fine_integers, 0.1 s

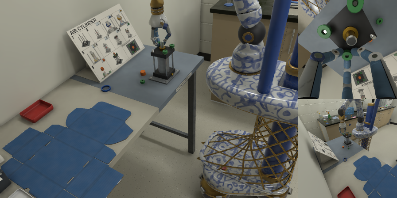R 469 104 989, 0 0 -100, 92 40 0, 20, tips 0 -19 146, 16 9 147, -15 8 146. Base. Camera -215 1106 1580, 49 -62 -61, -82 -56 -10
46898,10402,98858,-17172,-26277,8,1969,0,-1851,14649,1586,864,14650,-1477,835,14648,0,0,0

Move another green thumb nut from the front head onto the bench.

46904,10411,99186,-17173,-26278,10,469,0,-1061,14292,457,213,14088,-335,260,14083,7,2,-1
